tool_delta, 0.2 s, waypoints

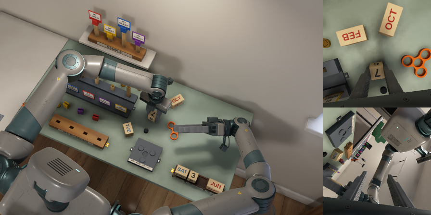R 186 1296 587, -99 -9 -10, 13 -86 -49, 60. L 97 1466 727, 0 100 0, 86 0 -51, 35. Base. Camera 2269, 8 88 46, 100 -9 0

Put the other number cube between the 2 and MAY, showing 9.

R500500500 L500500499500500500490 B500500500
